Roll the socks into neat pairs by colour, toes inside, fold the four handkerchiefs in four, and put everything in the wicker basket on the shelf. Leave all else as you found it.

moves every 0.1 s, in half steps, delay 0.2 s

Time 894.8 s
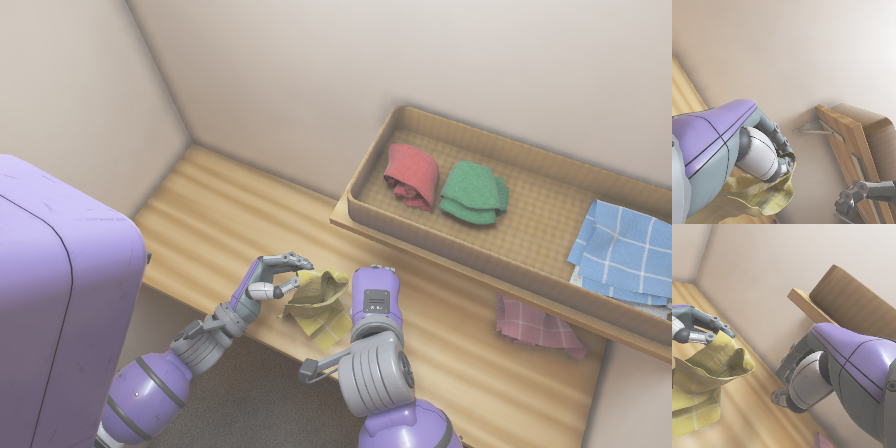C560 R498679322502597526505474596017t515531624i521563625m504563625r487564621e523676226 L472690338598479503503500400000t515458622i520444625m504445624r487448622e379692257

Rt500497500
R503498498t500498500i500502500m500502500r500502500
R518490487502500499500i500502500m500502500r500502500
R536482475t500497500i500503500m500503500r500503500
R544478468503500501500
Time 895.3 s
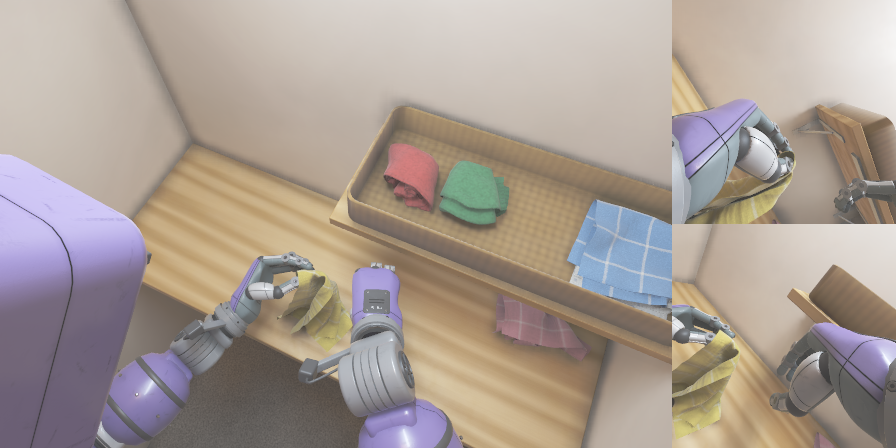C560 R498679322502597526505474596026t515526624i521567625m504568625r487568621e524675225 L472690338598479503503500400000t515458622i520444625m504445624r487448622e379692257

R542478469
R528484480
R511494491
hold
hold
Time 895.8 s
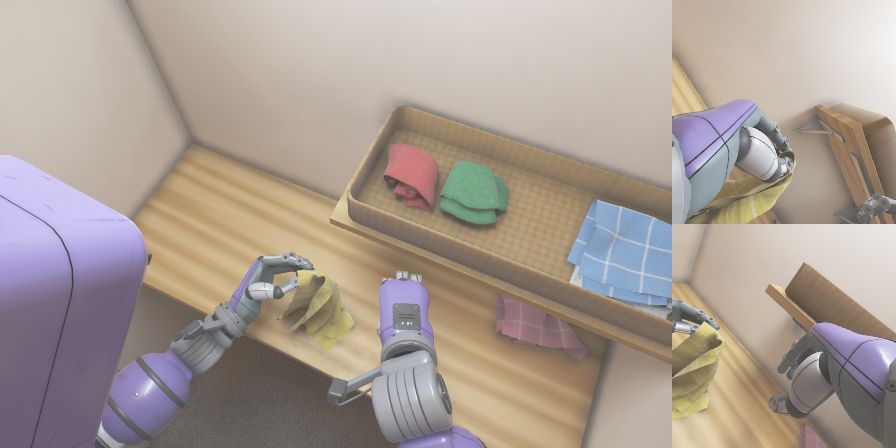C560 R507674315502596527505472596031t515524624i521570625m504570626r487570621e529670217 L472690338598479503503500400000t515458622i520444625m504445624r487448622e379692257

hold
hold
hold
L497496502500512500500
L494492506499522498500
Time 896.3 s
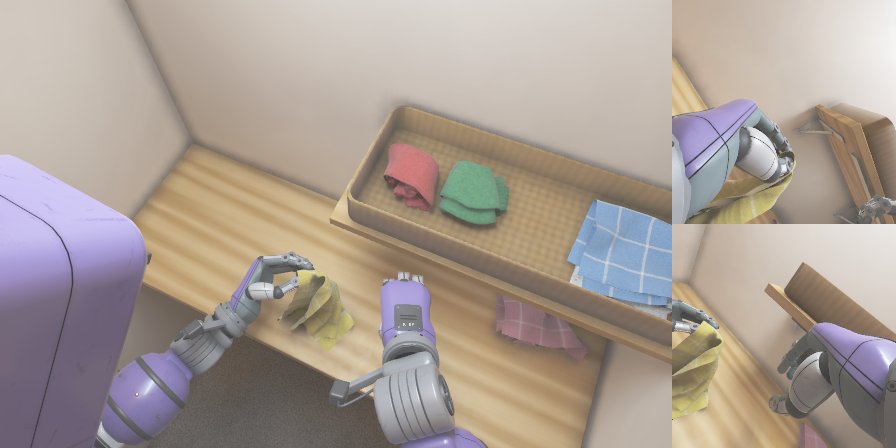C560 R507674315502596527505473596031t515524624i521570625m504570626r487570621e529670217 L472690338598479503503500400000t515458622i520444625m504445624r487448622e379692257

L490490510501528497500
L491490508501528497500e460490564
L491490508499530498500e468488557
L492490507499528498500e478488551
L492490507499528498500e486488549
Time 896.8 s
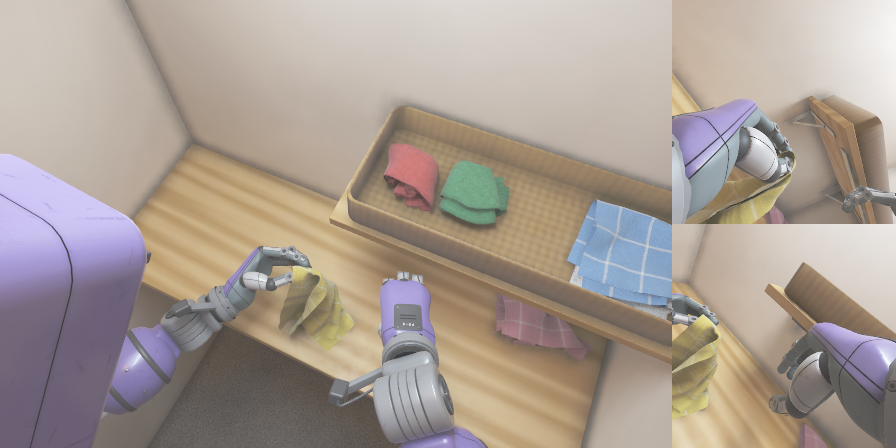C560 R507674315502596527505473596031t515524624i521570625m504570626r487571621e529670217 L470688339596477484483500401000t515458622i520444625m504445624r487448622e370690269

L492492507499526498500e491490542
L496494505500518500500e497494527
hold
L499500498
hold
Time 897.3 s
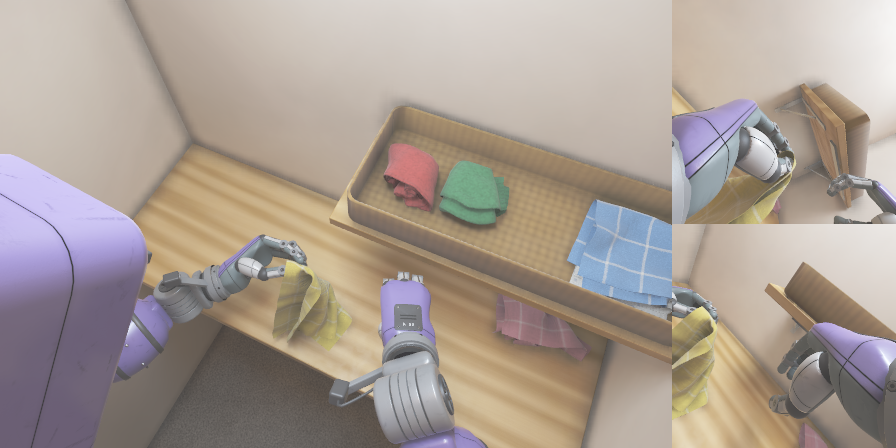C560 R507674315502596527505473596031t515524624i521570625m504570626r487571621e529670217 L468685340590476464463500407000t515458622i520444625m504445624r487448622e367688281

hold
hold
hold
hold
Le509504492
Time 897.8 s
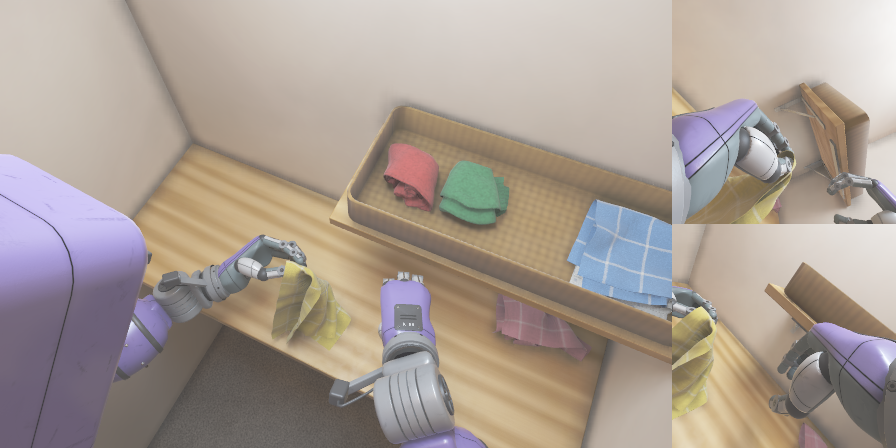C560 R507674315502596527505473596031t515524624i521570625m504570626r487571621e529670217 L468685340590476464463500407000t515458622i520444625m504445624r487448622e367688280

Le522510478
Le532514471
Le537514468
Le543514467
hold
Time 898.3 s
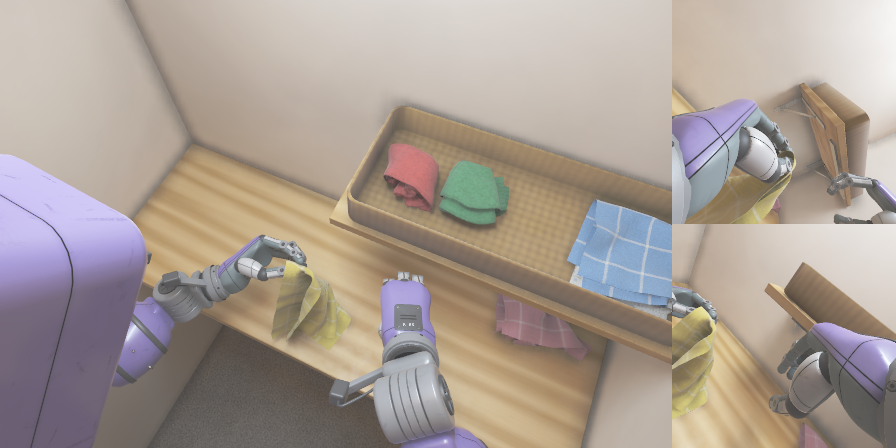C560 R507674315502596527505473596031t515524624i521570625m504570626r487570621e529670217 L468685340590476464463500407000t515458622i520444625m504445624r487448622e370689277

Le520506486
hold
hold
hold
hold
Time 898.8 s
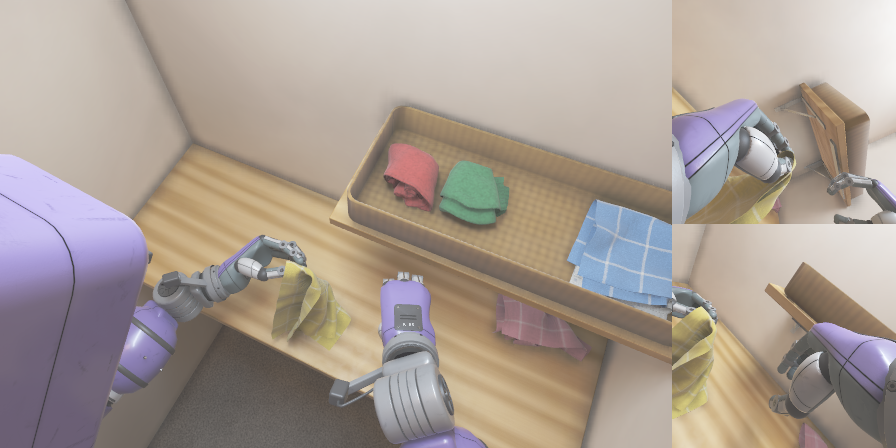C560 R507674315502596527505473596031t515524624i521570625m504570626r487571621e529670218 L468685340590476465463500407000t515458622i520444625m504445624r487448622e377692272

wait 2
Re473524506
Re448546513
Re431556520
Re430550523
R500500500e426548528
Re425542531
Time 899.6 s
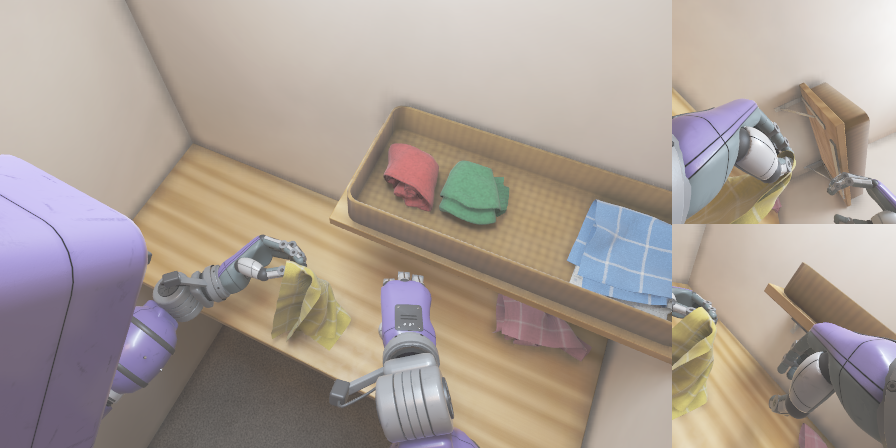C560 R507674315502596527505473596031t515524624i521570625m504570626r487571621e521677220 L468685340590476465463500407000t515458622i520444625m504445624r487448622e377691272

Re426536532
Re447522525
hold
hold
hold
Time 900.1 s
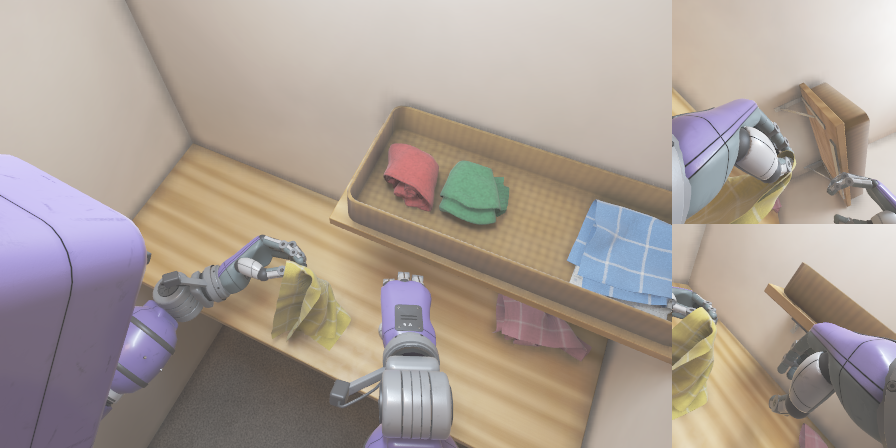C560 R507674315501596527505473596031t515524624i521570625m504570626r487571621e503687227 L468685340590476465463500407000t515458622i520444625m504445624r487448622e377691272

hold
R501508497501502511500 L497488504506500510500
R503518496503506521500 L495478507510502522500
R504522495504508528500 L494472510511504528500
R504522495504508528500 L494474510512504530500
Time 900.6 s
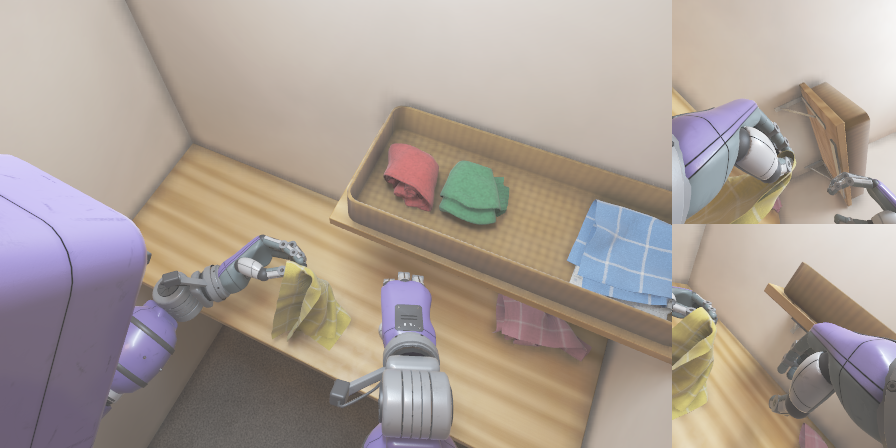C560 R507675315500596528506472596031t515524624i521570625m504570626r487571621e503687227 L468685340591479464463500407000t515458622i520444625m504445624r487448622e376691273

R504522495504506528500 L494472510515504531500e428460572
R504522495503506526500 L496472509514504529500
R503524494501508527500 L496472509511502528500
R504522495502508529500 L496470509512502530500
R503524494502506529500e486502478 L496472509512504530500
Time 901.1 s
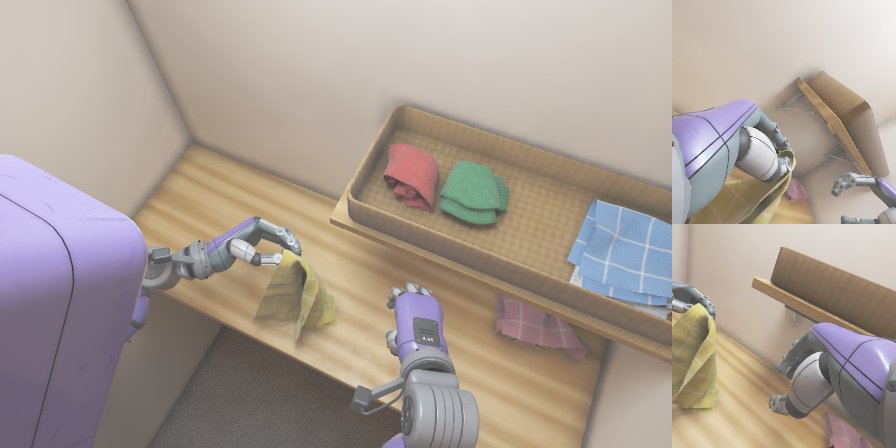C560 R507681314477592532520473594031t515524624i521570625m504570626r487571621e495690221 L467679342591510460460501408000t515458622i520444625m504445624r487448622e356680292

R504522495503506526500e498498471 L496472509512504530500
R505524493503508526500e496500472 L496472509512504530500
R504524495503508526500e489502481 L498474508511502528500
R503524494502508529500e492500477 L498470505510492526500
R504522495504506528500e500496472 L500462504509480525500
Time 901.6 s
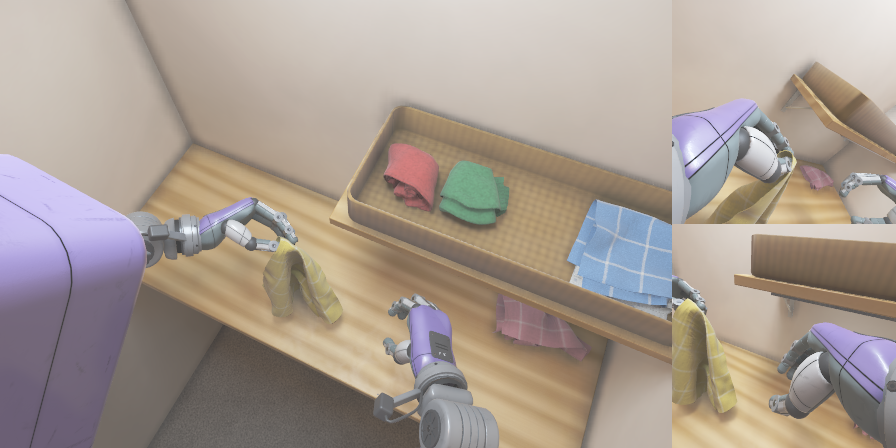C560 R508685313459584535531476592031t515524624i521570625m504570626r487571621e494690216 L466673344585535460458500409000t515458622i520444625m504445624r487448622e352673302

R503526494503506526500e496498477 L499462503508474523500
R503526494502508529500 L500462504508472523500t502489496
R502522495502508529500 L500462504508472523500
R503524496504508528500e493500483 L500462504508474523500i500510496
R504524495503506526500e502496476 L502462503508474523500r500501500
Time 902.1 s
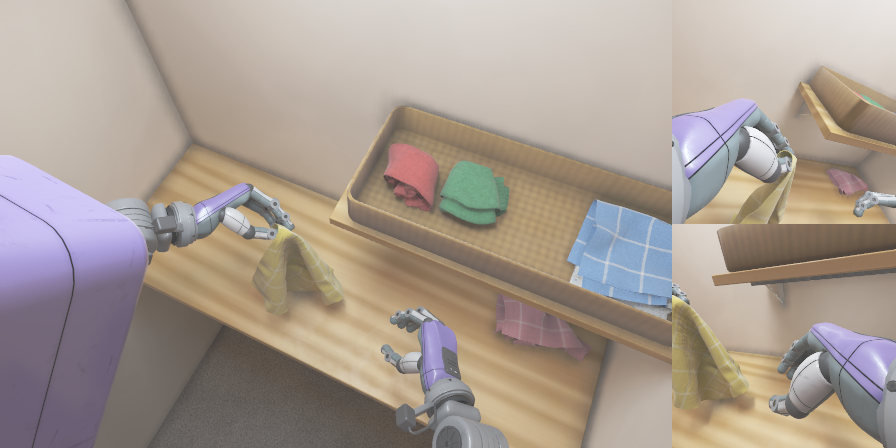C560 R508691311442571540542483589031t515524624i521570625m504570626r487571621e491690211 L465665346580556477472499404000t515458622i520444625m504445624r487448622e357672307

R503526494501506527500e500496479 L502462503509474525500
R503524494503508526500 L502462503509474525500
R502526495502508529500 L502466503507474524500
R502524495504508528500e491500489 L501464502507472524500
R502522495503506526500e504496482 L501466502507474521500
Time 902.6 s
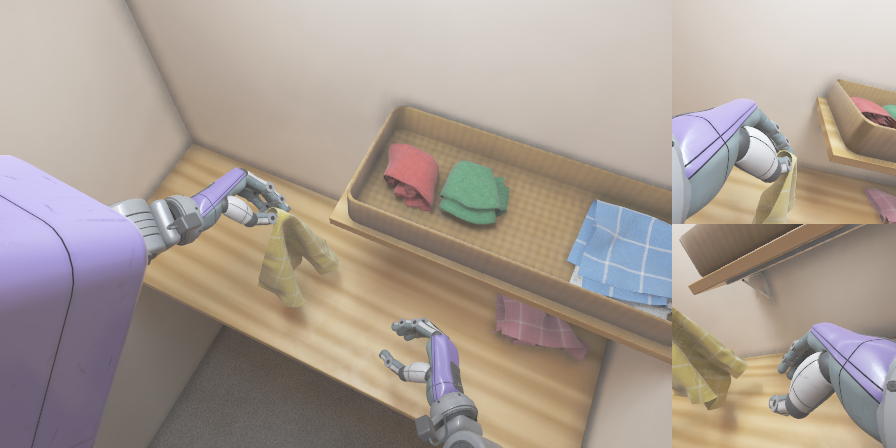C560 R508697310429553547551493586031t515524624i521570625m504570626r487571621e488690207 L465655348568573502498504400000t516457622i521444625m504445624r487449622e375669318

R502516495502504515500e506496485 L501478502506484515500
hold
hold
R498500501
hold
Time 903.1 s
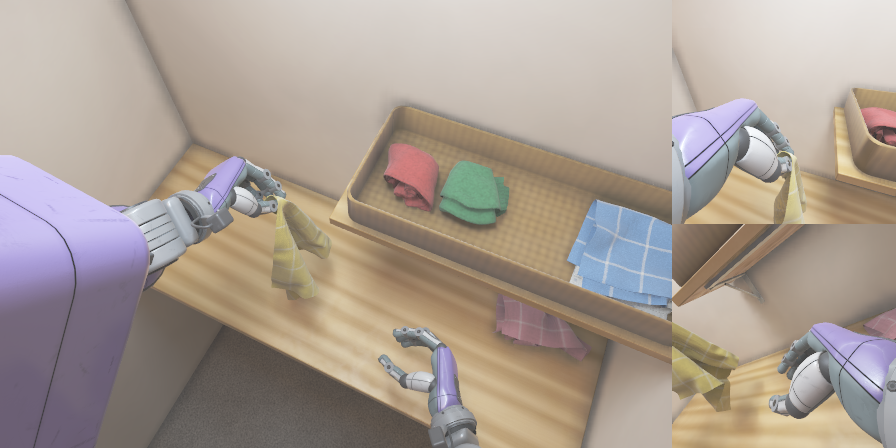C560 R508701309424541550555499584031t515524624i521570625m504570626r487571621e489689205 L465650349557581514512509401000t516457622i521444625m504445624r487449622e384665323

hold
hold
hold
hold
hold
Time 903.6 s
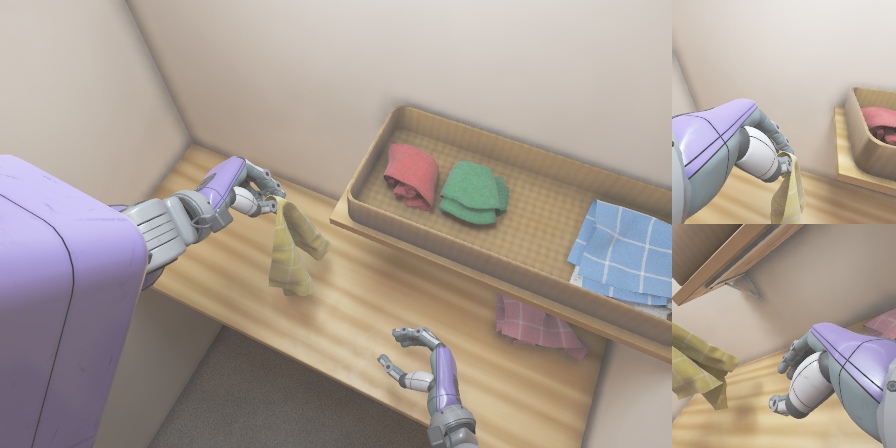C560 R508701310424541550555499584031t515524624i521570625m504570626r487571621e489689205 L465650349557581514511509401000t516457622i521444625m504445624r487449622e384665323

hold
hold
hold
hold
hold
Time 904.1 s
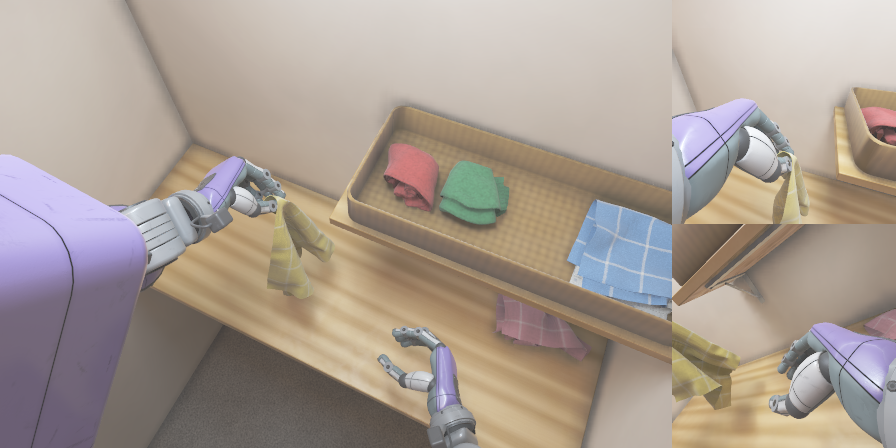C560 R508701310424541550555499584031t515524624i521570625m504570626r487571621e489689205 L465650349557581514511509401000t516457622i521444625m504445624r487449622e384665323

hold
hold
hold
hold
hold
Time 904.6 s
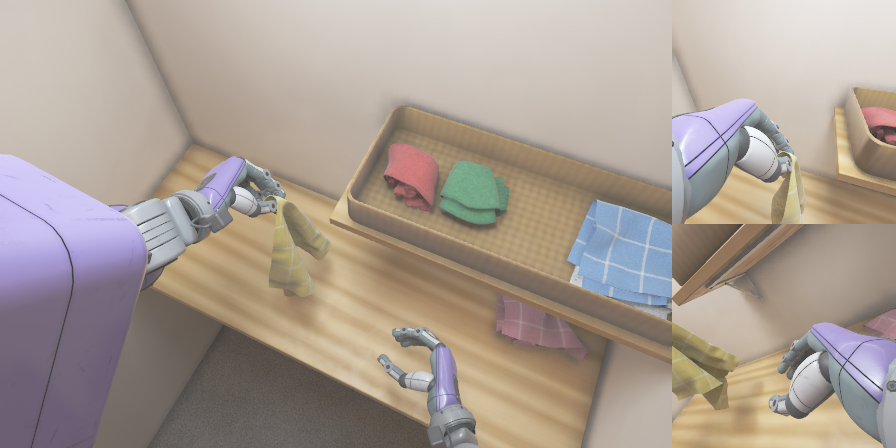C560 R508701310424541550555499584031t515524624i521570625m504570626r487571621e489689205 L465650349557581514511509401000t516457622i521444625m504445624r487449622e384665323

hold
hold
hold
hold
hold
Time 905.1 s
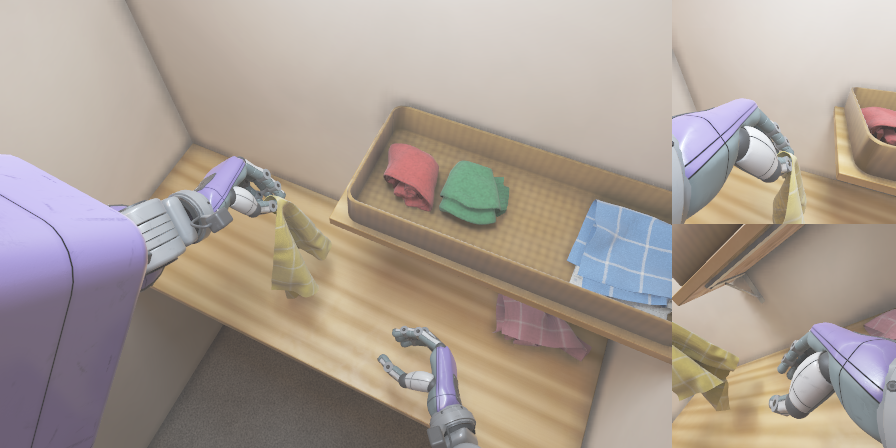C560 R508701310424541550555499584031t515524624i521570625m504570626r487571621e489689205 L465650349557581514511509401000t516457622i521444625m504445624r487449622e384665323

hold
hold
hold
hold
hold
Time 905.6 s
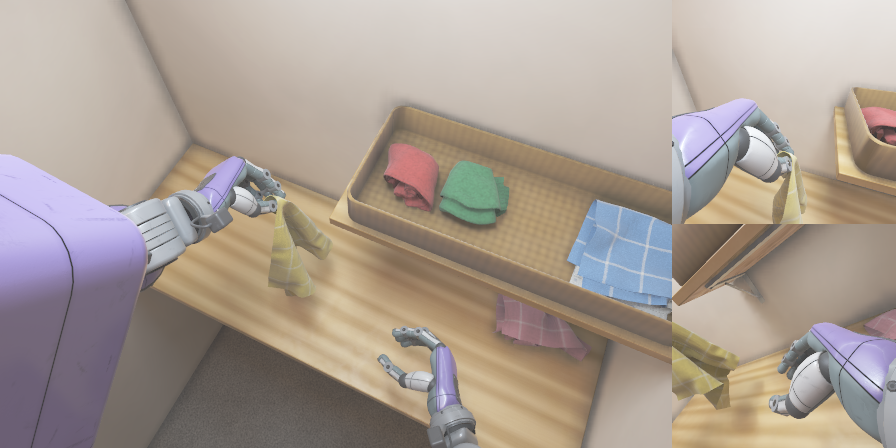C560 R508701310424541550555499584031t515524624i521570625m504570626r487571621e489689205 L465650349557581514511509401000t516457622i521444625m504445624r487449622e384665323

hold
hold
hold
hold
hold
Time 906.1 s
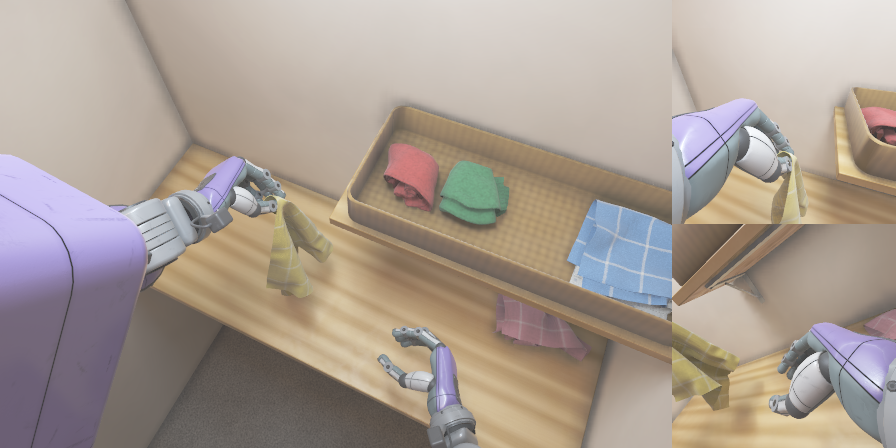C560 R508701310424541550555499584031t515524624i521570625m504570626r487571621e489689205 L465650349557581514511509401000t516457622i521444625m504445624r487449622e384665323

hold
hold
hold
hold
hold
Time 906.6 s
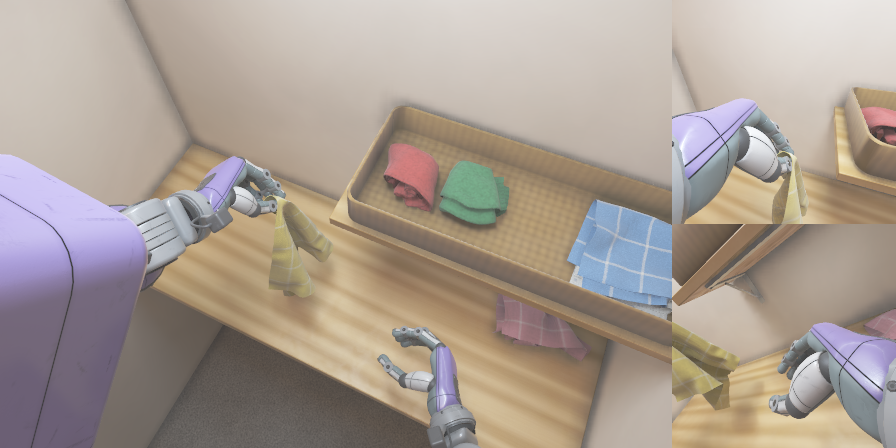C560 R508701310424541550555499584031t515524624i521570625m504570626r487571621e489689205 L465650349557581514511509401000t516457622i521444625m504445624r487449622e384665323

hold
hold
hold
hold
L500502500489492492500
L498506501478484485500
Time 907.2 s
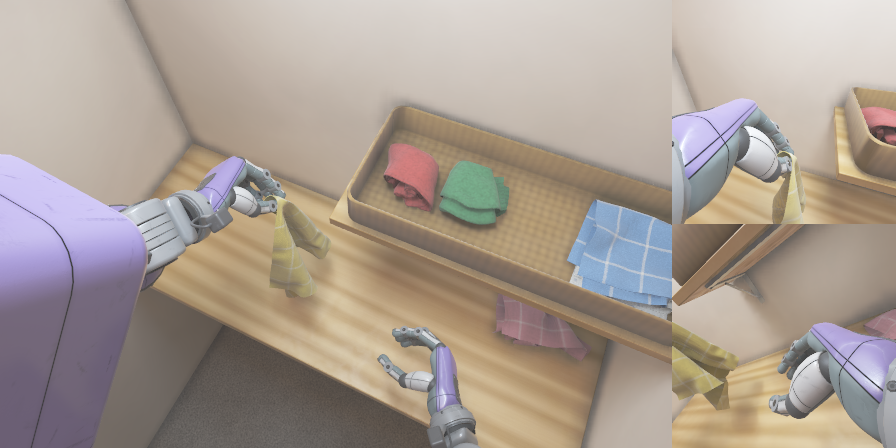C560 R508701310424541550555499584031t515524624i521570625m504570626r487571621e489689205 L465650349557581514511509401000t516457622i521444625m504445624r487449622e384665323

L498508501472482479500
L498508501474482478500
L497508504474480478500
L497508504475480480500
L498510501473480481500e513518481
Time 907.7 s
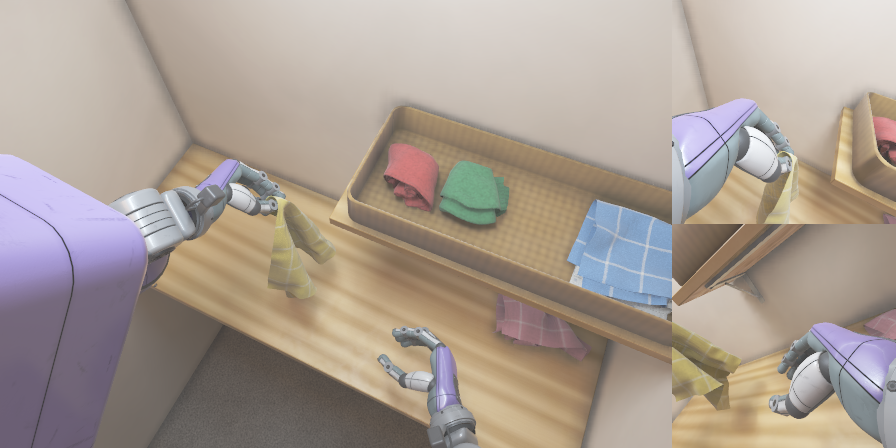C560 R508701310424541550555499584031t515524624i521570625m504570626r487571621e489689205 L465651349569572507525485404000t516457622i521444625m504445624r487449622e388669319

L498508501475482480500e513516481
L498508501475482480500e513518479
L498510501474482478500e517520477
L498508501474482478500e515518478
L498510501473482481500e506512485
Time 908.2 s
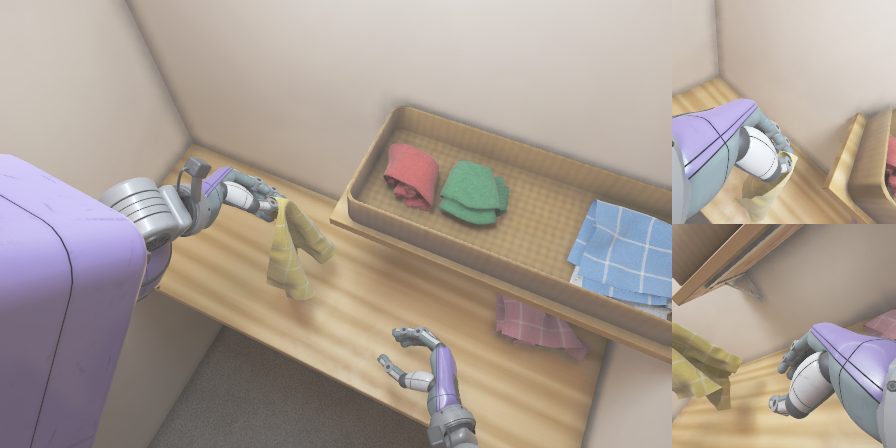C560 R508701310424541550555499584031t515524624i521570625m504570626r487571621e489689205 L465653350579561504535461415000t516457622i521444625m504445624r487449622e391673315

L497508499473482481500e495506491
L497510499475482480500e488504495
L498508501475480480500e485506497
L500508500474480478500e484506495
L500508500474482478500e486506492
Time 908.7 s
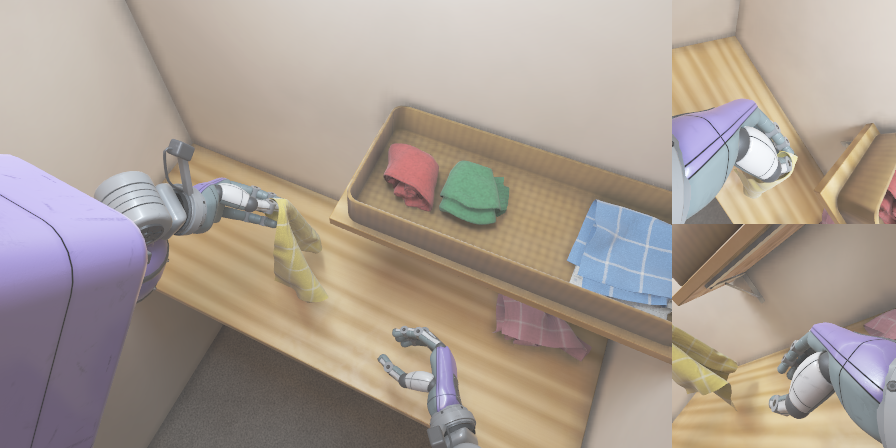C560 R508701310424541550555499584031t515524624i521570625m504570626r487571621e489690205 L464655350589545506537434435000t516457622i521444625m504445624r487449622e391677311

L499510498472482479500e496512484
L499508498474482478500
L499508498475482480500
L500508500475482480500e504514479
L500510500472482479500e492510486
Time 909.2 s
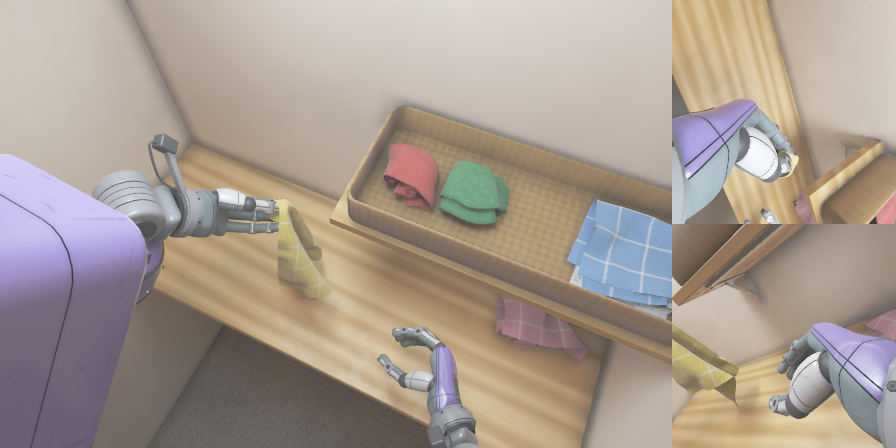C560 R508701310424541550555499584031t515524624i521570625m504570626r487571621e489689205 L465656350595529512531415458000t516457622i521444625m504445624r487449622e391680306

L499510498472482479500e493512483
L499510498475482480500e494512481
L501506497475482480500e492510482
L501508497475482480500e494510481
L500508500472480479500e494512481
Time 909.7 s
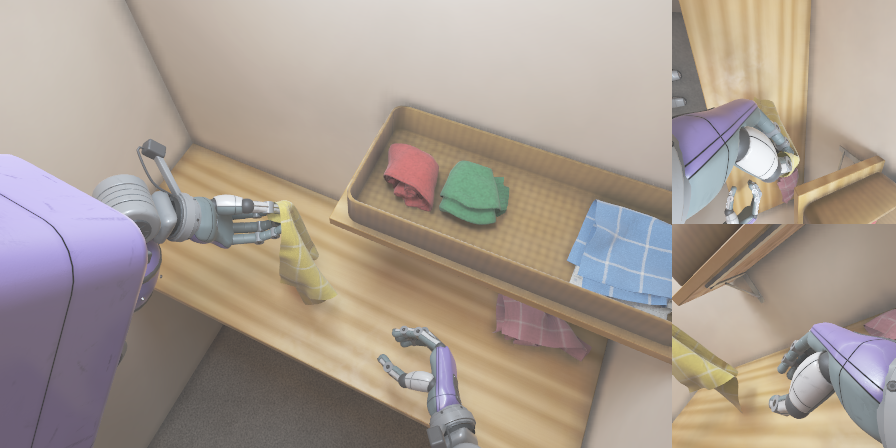C560 R508701310424541550555499584031t515524624i521570625m504570626r487571621e489689205 L465658350596515522519403484000t516457622i521444625m504445624r487449622e389682302

L501510497475482480500e488510484
L500504500484490488500e491504492
hold
L500498500500500500500
hold
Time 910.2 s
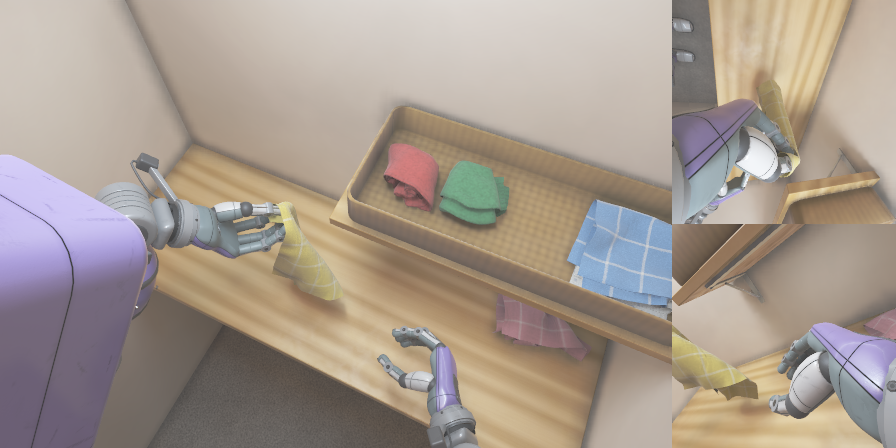C560 R508701310424541550555499584031t515524624i521570625m504570626r487571621e489690205 L465659350595508532507400502000t516457622i521444625m504445624r487449622e388684299

hold
hold
hold
hold
hold
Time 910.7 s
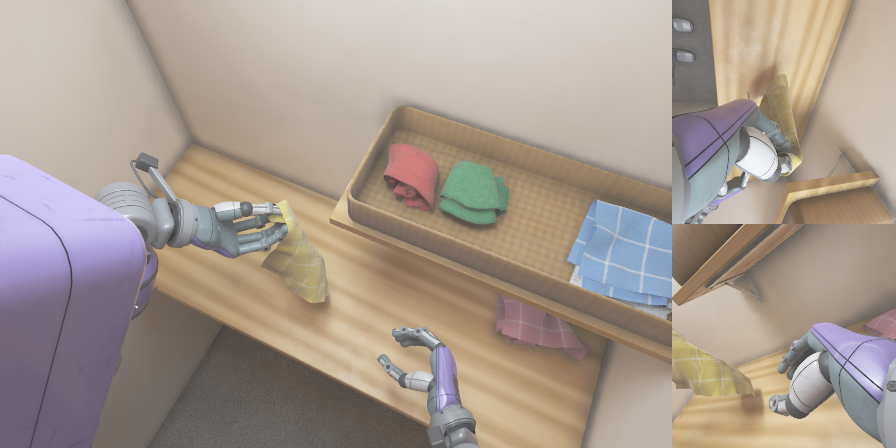C560 R508701310424541550555499584031t515524624i521570625m504570626r487571621e489689205 L465659350595508532507400502000t516457622i521444625m504445624r487449622e388684299

hold
hold
hold
hold
hold
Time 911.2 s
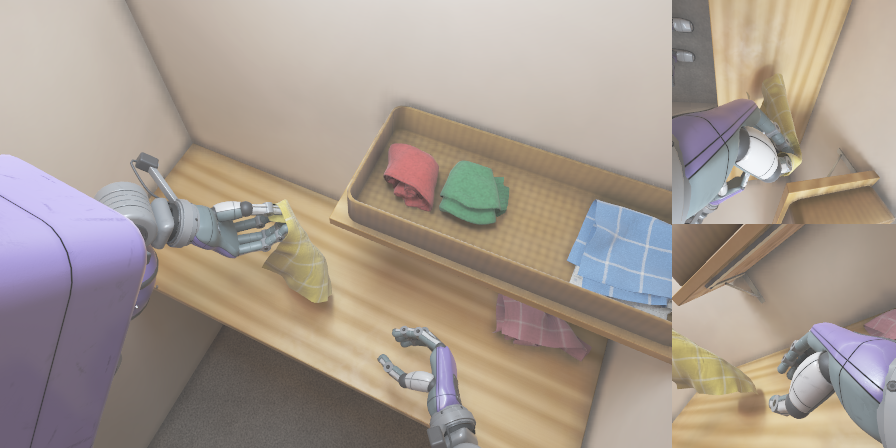C560 R508701310424541550555499584031t515524624i521570625m504570626r487571621e489689205 L465659350595508532507400502000t516457622i521444625m504445624r487449622e388684299

hold
hold
hold
hold
hold
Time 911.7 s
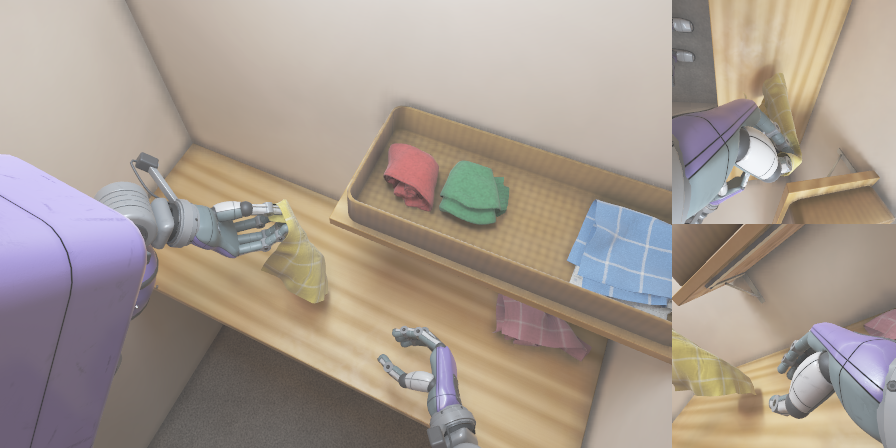C560 R508701310424541550555499584031t515524624i521570625m504570626r487571621e489689205 L465659350595508532507400502000t516457622i521444625m504445624r487449622e388684299

hold
hold
hold
hold
hold
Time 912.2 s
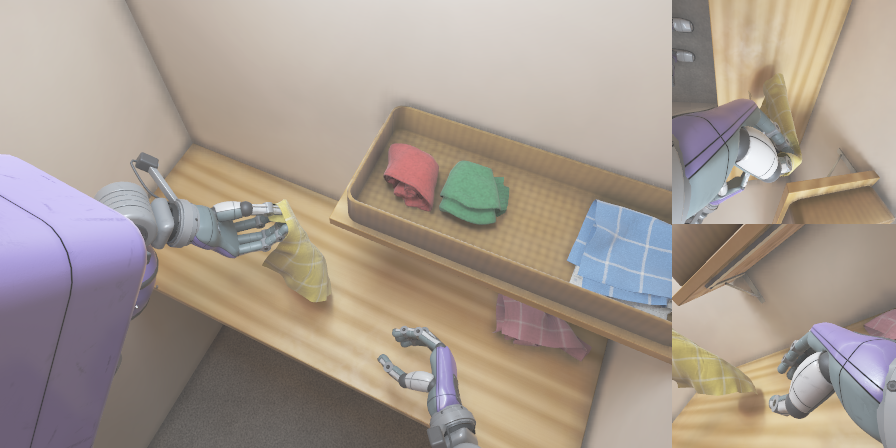C560 R508701310424541550555499584031t515524624i521570625m504570626r487571621e489689205 L465659350595508532507400502000t516457622i521444625m504445624r487449622e388684299

hold
hold
hold
hold
hold
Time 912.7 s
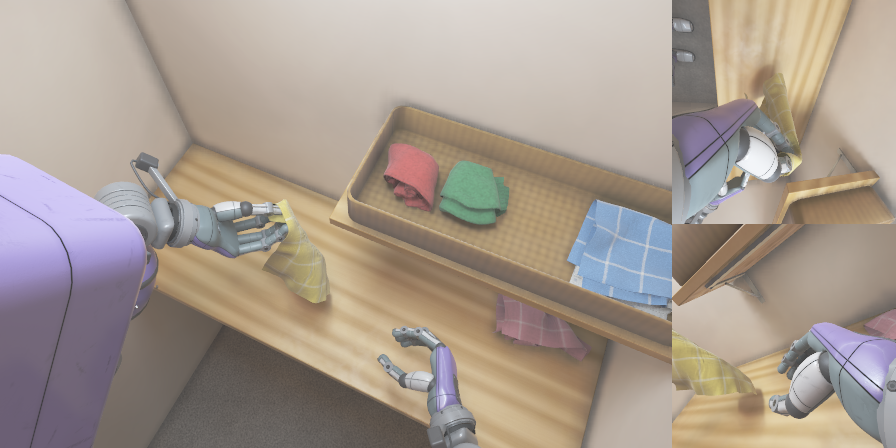C560 R508701310424541550555499584031t515524624i521570625m504570626r487571621e489689205 L465659350595508532507400502000t516457622i521444625m504445624r487449622e388684299

hold
L499500503512502505500
L499498503526506510500
L497498504533508514500
L497496502534508515500
L497496502534508515500
L497496504534508515500
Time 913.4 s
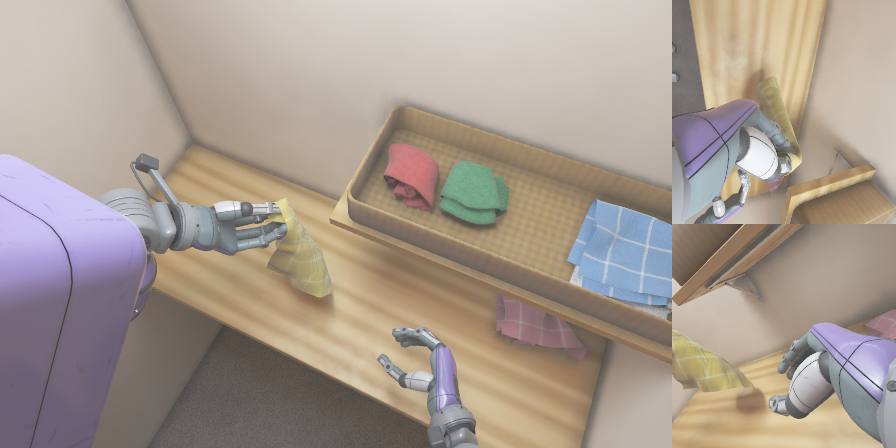C560 R508701310424541550555499584031t515524624i521570625m504570626r487571621e489689205 L464659350595509529514402485000t516457622i521444625m504445624r487449622e385684300

L499498503532508516500
L499498503532506516500t501489496e473492513
L497496504534508515500
L497496502533508514500
L497496502533508514500
